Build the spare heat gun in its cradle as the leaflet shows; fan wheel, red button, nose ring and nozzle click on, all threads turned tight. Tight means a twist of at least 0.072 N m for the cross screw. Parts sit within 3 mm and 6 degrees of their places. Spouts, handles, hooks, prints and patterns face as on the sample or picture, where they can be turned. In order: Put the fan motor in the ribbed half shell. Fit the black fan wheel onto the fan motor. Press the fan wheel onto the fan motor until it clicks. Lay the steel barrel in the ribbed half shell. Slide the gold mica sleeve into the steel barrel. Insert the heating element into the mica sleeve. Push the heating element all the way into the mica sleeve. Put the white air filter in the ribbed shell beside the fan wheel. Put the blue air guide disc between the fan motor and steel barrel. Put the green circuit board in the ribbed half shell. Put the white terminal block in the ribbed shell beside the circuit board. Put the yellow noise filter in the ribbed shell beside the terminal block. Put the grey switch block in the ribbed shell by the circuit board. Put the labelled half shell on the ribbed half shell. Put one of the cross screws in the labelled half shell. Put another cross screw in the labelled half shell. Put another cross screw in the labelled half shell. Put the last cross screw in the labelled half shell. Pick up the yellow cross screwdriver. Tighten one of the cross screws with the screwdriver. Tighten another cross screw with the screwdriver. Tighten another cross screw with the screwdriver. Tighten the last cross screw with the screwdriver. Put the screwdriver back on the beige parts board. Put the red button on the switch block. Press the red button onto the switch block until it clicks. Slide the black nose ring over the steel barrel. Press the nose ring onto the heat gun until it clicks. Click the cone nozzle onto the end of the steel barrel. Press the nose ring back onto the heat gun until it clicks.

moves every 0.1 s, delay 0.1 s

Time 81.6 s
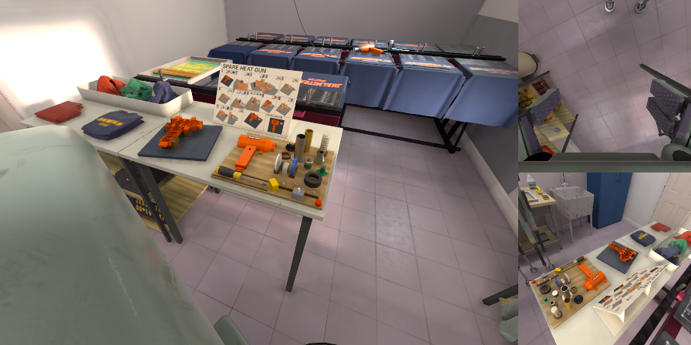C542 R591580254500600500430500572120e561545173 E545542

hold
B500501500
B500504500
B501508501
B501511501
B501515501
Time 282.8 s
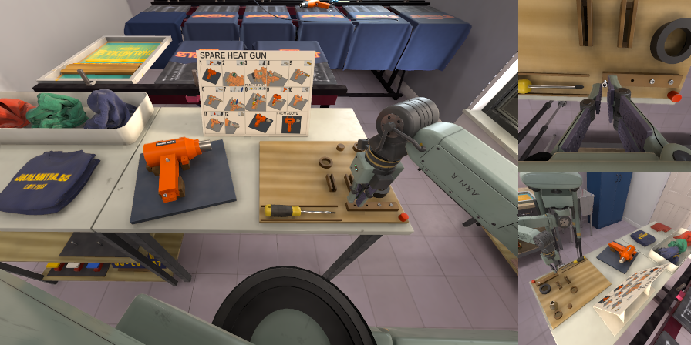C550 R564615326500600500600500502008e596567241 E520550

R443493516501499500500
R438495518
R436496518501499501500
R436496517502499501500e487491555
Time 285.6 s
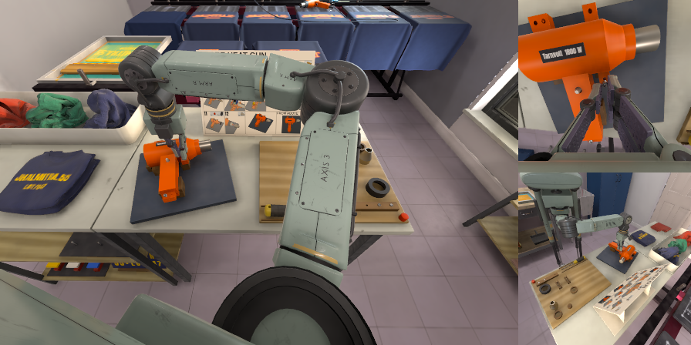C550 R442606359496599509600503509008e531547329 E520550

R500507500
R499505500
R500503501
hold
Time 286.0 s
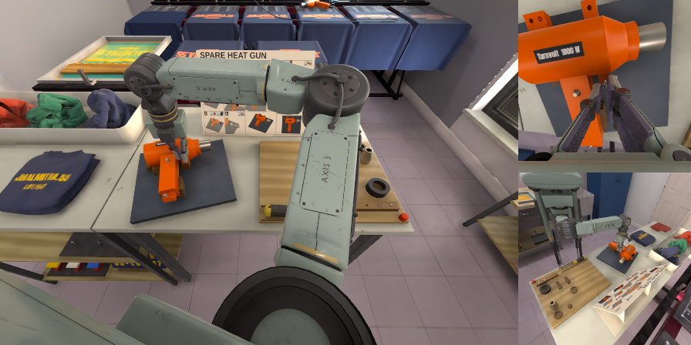C550 R442609359495599510600505509008e532549329 E520550

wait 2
R500501500
hold
R500503499
R499504499
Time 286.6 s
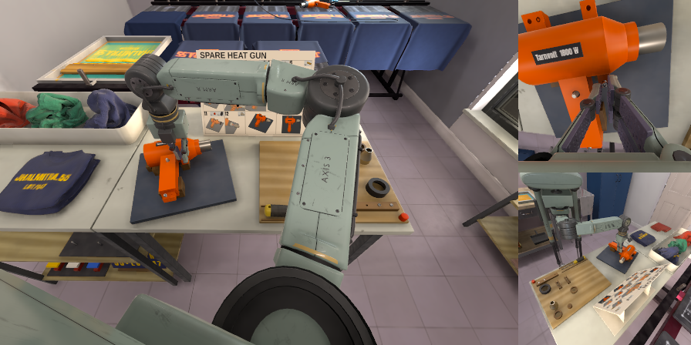C550 R442610360495599510600505509008e532549329 E520550

R500503500500501501500
R500502500
hold
hold
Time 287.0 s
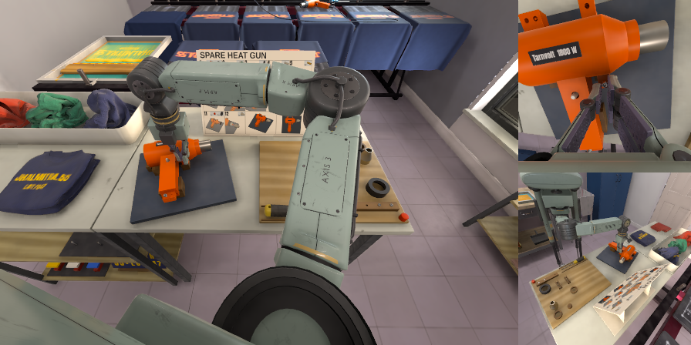C550 R442611359494599510600505508008e533550329 E520550

hold
R500500499500500500504
R500500500
hold
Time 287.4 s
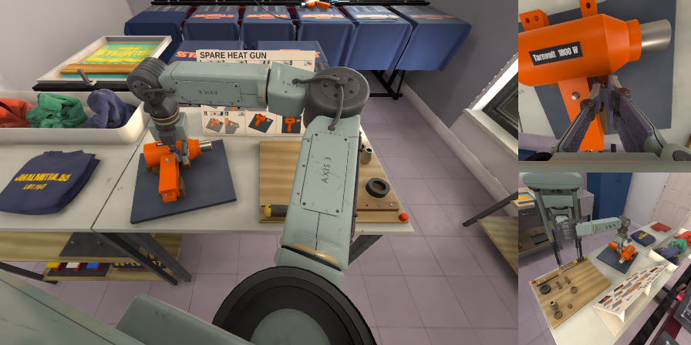C550 R442611359494599510600505508009e533550329 E520550

hold
hold
hold
R500494500
R502488500499499499500
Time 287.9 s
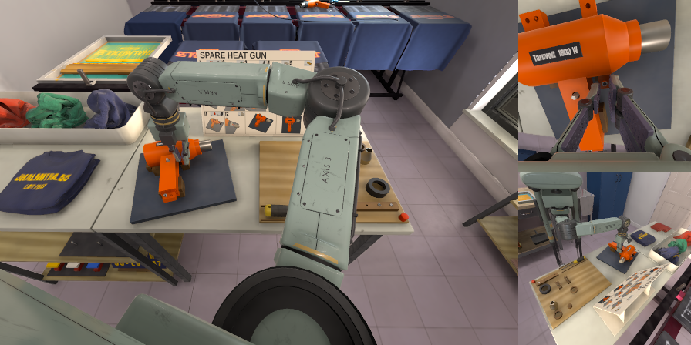C550 R442611359494599510600506508013e533550329 E520550

R512485498499497499500
R524486495500495499511
R541492491500492499500e538501485
R555499488499490499500e549507479
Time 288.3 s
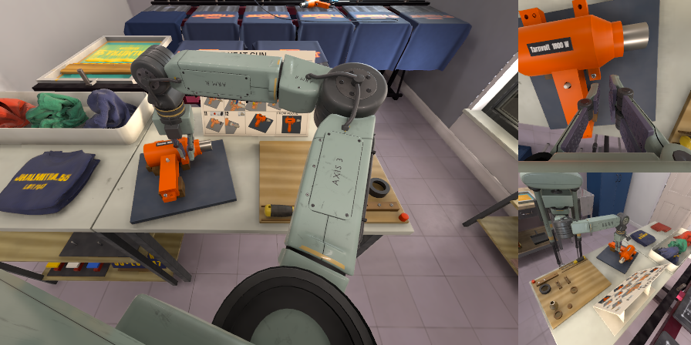C550 R449605358494599509599504513016e537547327 E520550

R564504486498489499500e557510472
R567506485498488498500e557513467
R566507484499488498500e553513462
R567508484499488498500
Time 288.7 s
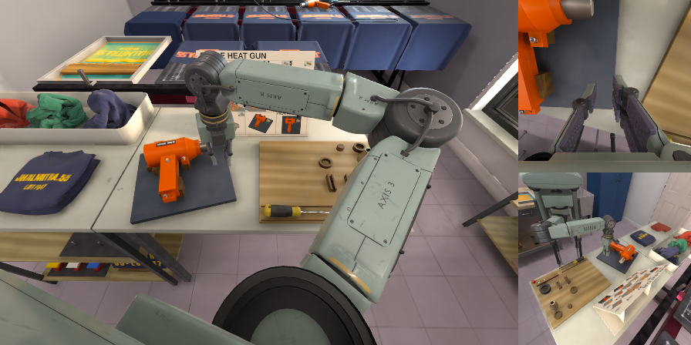C550 R476607352495600507595503530024e560552315 E520550

R569507484498488498500
R567507485498488498500
R567507485498488498500
R566507485499488498500
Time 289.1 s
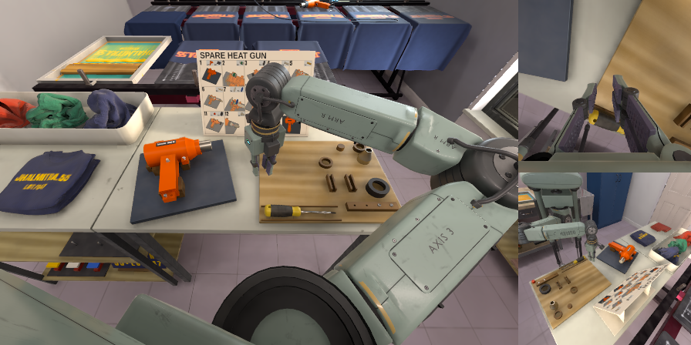C550 R506610345495600505588502547024e581558294 E520550

R567507485499488498500
R568507485498488498500e521520448
R568507485498488498500
R567507485499488498500
